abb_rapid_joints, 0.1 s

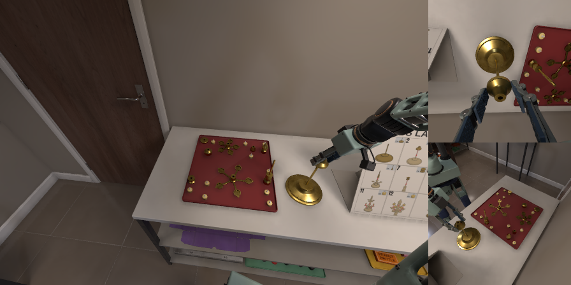R joints 34 25 26 109 7 35 -51, 552 -42 211, 28 20 -94, -58 82 0, 53. Torso joints 408. Camera -4 166 727, 66 27 -70, 38 -93 0
MoveAbsJ [33.6,24.7,26.0,108.9,6.6,35.0,-51.2], vmax, fine, tool0;
g_MoveTo 53.1;
Set_torso [407.7];

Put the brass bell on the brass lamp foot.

MoveAbsJ [33.6,24.8,26.0,109.3,6.6,34.4,-51.3], vmax, fine, tool0;
g_MoveTo 43.3;
